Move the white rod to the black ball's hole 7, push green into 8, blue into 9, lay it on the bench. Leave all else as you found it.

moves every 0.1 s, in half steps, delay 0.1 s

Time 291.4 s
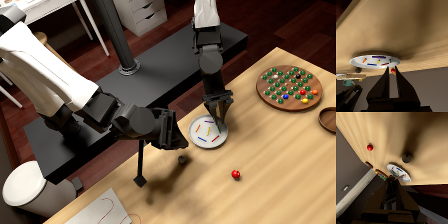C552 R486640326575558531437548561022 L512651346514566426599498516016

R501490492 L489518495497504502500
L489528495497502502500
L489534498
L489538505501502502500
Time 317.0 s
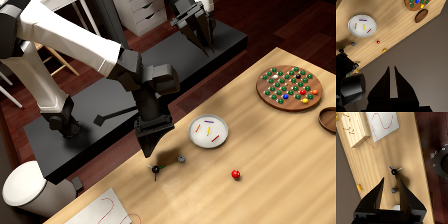C552 R458639322514585449482553583040 L509596365541553426589461522013

R514446512496502488500
R515468504
R510478500
hold
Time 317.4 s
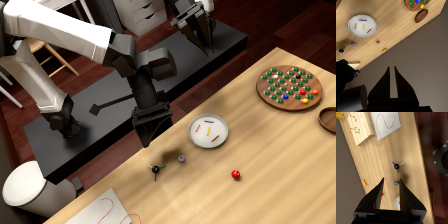C552 R460632324517584449484553583040 L509596365541553426589461522013

hold
R506482498496500495500
hold
hold
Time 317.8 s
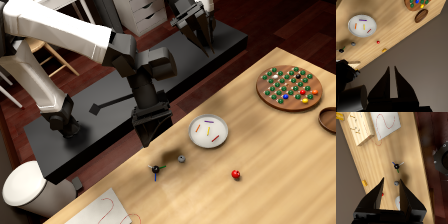C552 R460632324517584449484553583040 L509596365541553426589461522013

hold
hold
hold
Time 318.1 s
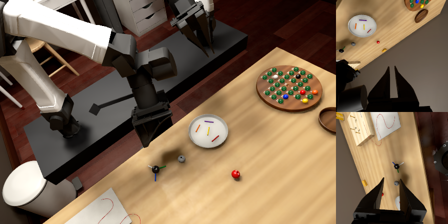C552 R460632324517584449484553583040 L509596365541553426589461522013

hold
hold
hold
hold
hold
hold
hold
hold
hold
hold
hold
hold
hold
hold
hold
hold
hold
hold
hold
hold
hold
hold
hold
hold
hold
hold
hold
hold
hold
hold
hold
hold
hold
hold
R506484498
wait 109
done
